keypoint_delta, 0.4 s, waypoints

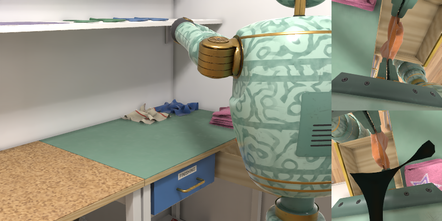R 389 369 1611, -20 96 -19, -77 -3 64, 2. L 317 369 1520, -2 100 1, 76 2 -65, 4. Base. Camera 1312, 0 24 97, 100 0 0

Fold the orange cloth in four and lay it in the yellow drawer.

R487540502503499499509501493 L487540502509499493503501499 B500500500
